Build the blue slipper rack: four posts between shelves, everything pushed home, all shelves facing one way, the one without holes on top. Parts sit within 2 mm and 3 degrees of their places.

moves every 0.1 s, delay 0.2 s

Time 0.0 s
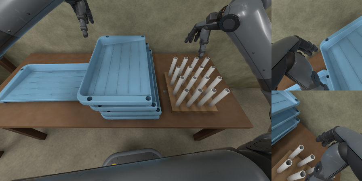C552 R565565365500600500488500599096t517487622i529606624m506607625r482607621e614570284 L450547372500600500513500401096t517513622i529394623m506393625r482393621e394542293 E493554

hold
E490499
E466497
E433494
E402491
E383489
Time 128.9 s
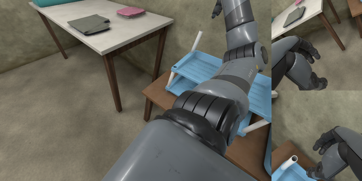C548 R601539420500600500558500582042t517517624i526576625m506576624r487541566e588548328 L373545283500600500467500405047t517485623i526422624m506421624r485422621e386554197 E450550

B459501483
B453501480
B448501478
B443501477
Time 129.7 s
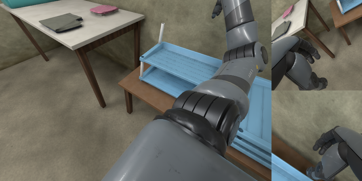C548 R602539420500600500558500582042t517517624i526576625m506576624r487541566e590548326 L373545283500600500467500405047t517485623i526422624m506421624r485422621e387554197 E450550

B429502471
B427502469
B427502469
B427502469
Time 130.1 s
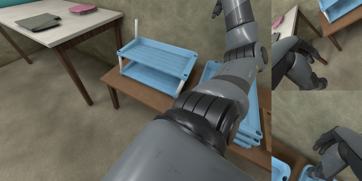C548 R602539420500600500558500582042t517517624i526576625m506576624r487541566e591548326 L373545283500600500467500405047t517485623i526422624m506421624r485422621e388554196 E450550

L500500500 B428502469
B430502469
B432502470
B434502472
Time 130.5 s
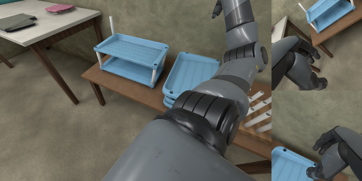C548 R602539420499600500558501582042t517517624i526576625m506576624r487541566e590548326 L373545283500600500467500405047t517485623i526422624m506421624r485422621e387554196 E450550

B437502474
B441502476
B446501478
B451501480
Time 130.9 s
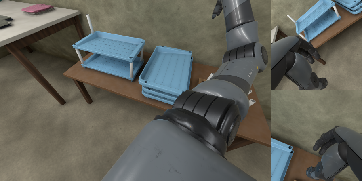C548 R602539420499600500558501582042t517517624i526576625m506576624r487541566e589548327 L373545283500600500467500405047t517485623i526422624m506421624r485422621e387554197 E450550

B456501481
B462501482
R498500501 L499500499 B467501486
B474501490
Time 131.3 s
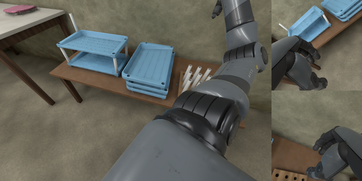C548 R602539420499600500558500582042t517517624i526576625m506576624r487541566e588548328 L373545283500600500467500405047t517485623i526422624m506421624r485422621e386554197 E450550

B480501493
B487500496
L499501501
hold
